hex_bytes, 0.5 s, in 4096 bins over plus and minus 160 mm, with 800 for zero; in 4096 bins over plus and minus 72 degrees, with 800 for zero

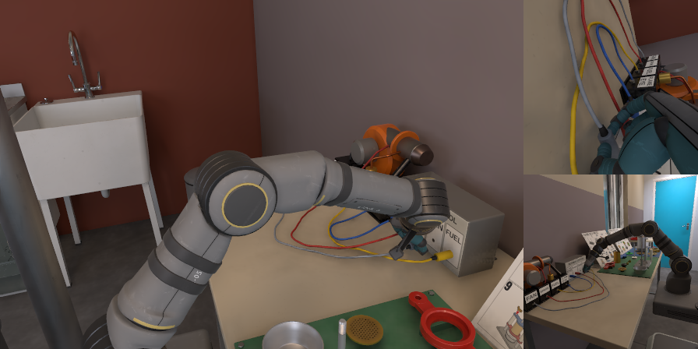R 283 478 656, 46 88 13, -28 0 96, 5, tips 15 26 90, 16 49 91, 6 38 52. Base. Camera 509, -2 42 91, 100 6 0

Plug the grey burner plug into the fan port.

77080D84B80D80E825FFF800800800800800800800800800800800800
